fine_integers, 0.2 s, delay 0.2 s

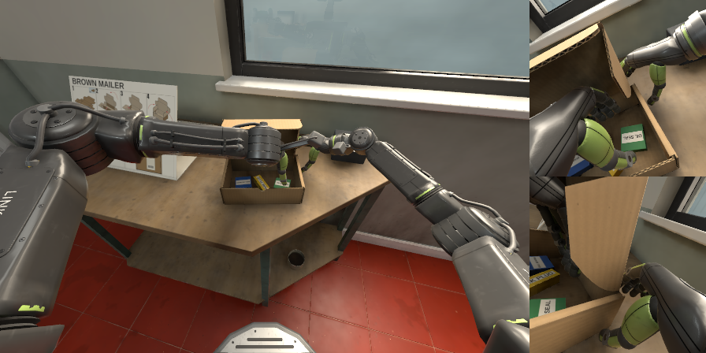R 620 -105 44, 3 50 -87, 70 61 38, 68, tips 15 5 124, 21 88 125, 4 88 125, -12 89 122, -27 90 109. L 522 -54 85, 11 -24 -96, -99 -4 -11, 64, tips 15 -7 125, 21 -87 126, 4 -86 125, -13 -87 122, -27 -89 109. Base. Head 0 44. Camera 105 -1 460, 72 0 -69, 0 -100 0
62027,-10511,4409,-11035,-26632,-7313,6777,1488,542,12407,2123,8815,12509,400,8822,12511,-1240,8884,12195,-2719,9021,10885,52237,-5431,8532,21626,-21150,3811,6397,1487,-733,12466,2064,-8653,12557,416,-8607,12525,-1269,-8670,12155,-2737,-8876,10934,0,0,0,-1,7598

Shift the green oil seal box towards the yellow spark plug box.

62026,-10508,4417,-11032,-26635,-7311,6801,1495,543,12408,2101,8882,12519,396,8828,12506,-1236,8903,12194,-2714,9048,10900,53723,-5373,4550,20645,-21962,2543,6403,1500,-732,12491,2061,-8670,12557,419,-8643,12599,-1266,-8687,12156,-2736,-8872,10936,17,-1,1,2,7598
